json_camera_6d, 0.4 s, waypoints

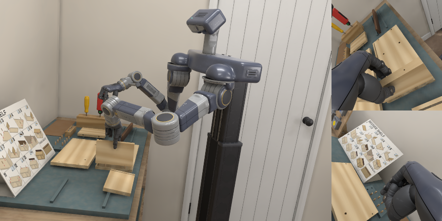R -324 -30 1668, -42 91 -3, -66 -33 -67, 0, tips 21 44 80, 18 48 125, 6 44 75, -10 40 66, -22 39 60. L -225 154 1440, -11 96 26, 2 26 -97, 10, tips 15 -32 124, 24 -56 125, 6 -57 125, -10 -43 56, -22 -42 51. Base. Camera 678, 10 -96 -25
{"right": {"position": [-0.324, -0.030, 1.668], "rotation": [0.621, 0.262, -0.739, -0.661, -0.333, -0.673], "gripper": 0.000, "thumb": [0.021, 0.044, 0.080], "index": [0.018, 0.048, 0.125], "middle": [0.006, 0.044, 0.075], "ring": [-0.010, 0.040, 0.066], "little": [-0.022, 0.039, 0.060]}, "left": {"position": [-0.225, 0.154, 1.440], "rotation": [0.993, 0.105, 0.047, 0.018, 0.261, -0.965], "gripper": 0.010, "thumb": [0.015, -0.032, 0.124], "index": [0.024, -0.056, 0.125], "middle": [0.006, -0.057, 0.125], "ring": [-0.010, -0.043, 0.056], "little": [-0.022, -0.042, 0.051]}, "base": [0.000, 0.000, 0.000]}

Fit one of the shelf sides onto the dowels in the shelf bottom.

{"right": {"position": [-0.324, -0.030, 1.668], "rotation": [0.621, 0.261, -0.739, -0.661, -0.333, -0.673], "gripper": 0.000, "thumb": [0.022, 0.045, 0.081], "index": [0.017, 0.048, 0.124], "middle": [0.006, 0.044, 0.074], "ring": [-0.010, 0.040, 0.066], "little": [-0.022, 0.038, 0.061]}, "left": {"position": [-0.226, 0.163, 1.441], "rotation": [0.993, 0.104, 0.047, 0.019, 0.259, -0.966], "gripper": 0.000, "thumb": [0.023, -0.082, 0.092], "index": [0.017, -0.028, 0.109], "middle": [0.004, -0.034, 0.110], "ring": [-0.010, -0.043, 0.057], "little": [-0.021, -0.041, 0.051]}, "base": [0.000, 0.000, 0.000]}
